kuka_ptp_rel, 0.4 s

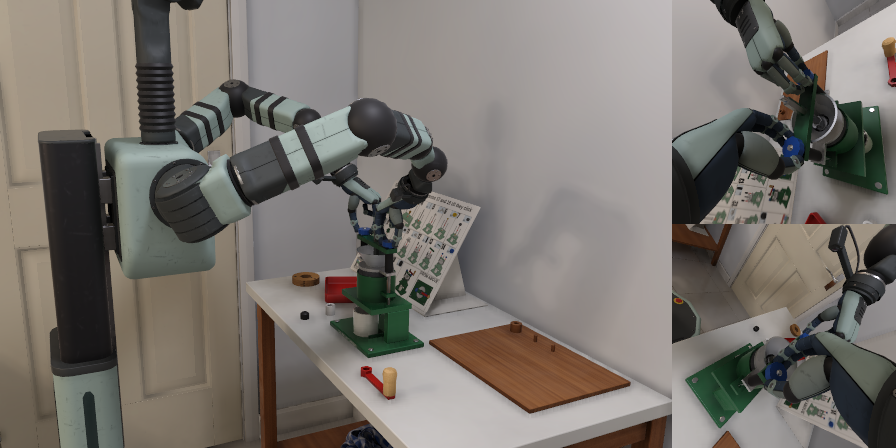R joints 118 21 56 80 32 -52 -110, 513 -43 241, -1 0 -100, -23 97 0, 22, tips 12 22 104, 20 55 105, 5 57 105, -8 34 51. L joints 124 34 61 109 41 -3 -54, 513 74 241, 0 0 -100, -74 67 0, 22, tips 12 -22 104, 20 -56 105, 5 -55 105, -8 -34 52. Torso joints 710. Base. Camera -131 -1227 609, 39 89 -24, 92 -40 0

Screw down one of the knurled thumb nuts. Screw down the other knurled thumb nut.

R: PTP_REL {A1 1.83, A2 8.00, A3 7.79, A4 21.72, A5 8.39, A6 40.22, A7 45.41}
R: GRIP(7.0)
R: SET_thumb({thumb_x 0.1, thumb_y 0.9, thumb_z -0.1})
R: SET_ring({ring_x 0.0, ring_y 0.5, ring_z -3.0})
L: PTP_REL {A1 -1.98, A2 -7.32, A3 -7.63, A4 -20.43, A5 -10.57, A6 -39.70, A7 -43.94}
L: GRIP(6.5)
L: SET_ring({ring_x 0.0, ring_y 0.0, ring_z -1.5})
SET_torso({t1 -0.9})
